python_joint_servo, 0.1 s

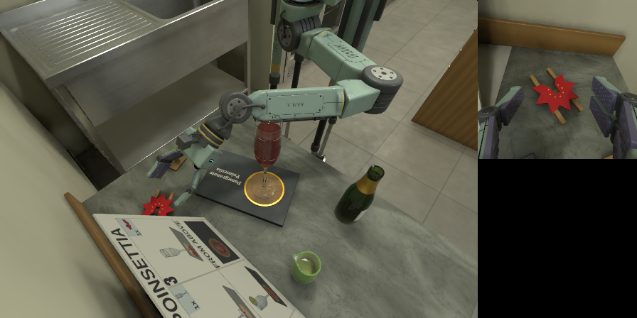R joints -65 91 84 110 121 47 -52, 885 22 935, 80 -24 -54, -19 -97 16, 83. Torso joints 608. Base. Camera 1016 352 1434, -47 -38 -80, -59 80 -4
arm.servo_j([-1.133, 1.583, 1.470, 1.920, 2.106, 0.815, -0.900])
arm.gripper.move(0.083)
torso.move(0.608)
base.move(0.000, 0.000, 0.000)

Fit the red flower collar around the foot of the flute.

arm.servo_j([-1.121, 1.565, 1.490, 1.905, 2.124, 0.809, -0.896])
arm.gripper.move(0.076)
